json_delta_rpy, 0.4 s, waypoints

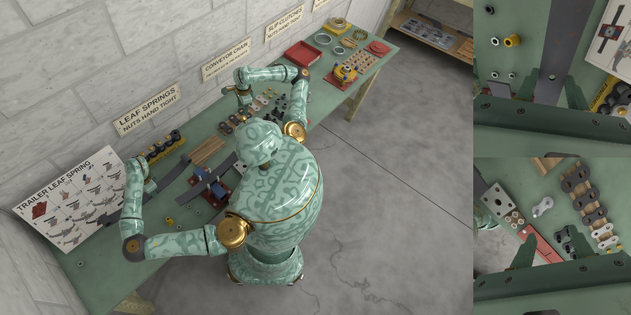R 378 -332 240, 0 0 -100, 78 -62 0, 55. L 523 216 154, 0 0 -100, 97 -25 0, 45. Base. Camera -60 472 1268, 27 -46 -85, -86 -51 0

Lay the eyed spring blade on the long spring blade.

{"right": {"position": {"x": -0.7, "y": -0.3, "z": 0.1}, "rotation": {"roll": 0.0, "pitch": -0.1, "yaw": 0.0}}, "left": {"position": {"x": -92.0, "y": -115.1, "z": 5.4}, "rotation": {"roll": 0.0, "pitch": 0.1, "yaw": -0.4}, "grip": 0.31}, "base": {"forward": -0.1, "left": 0.0, "turn_left": 0.0}}
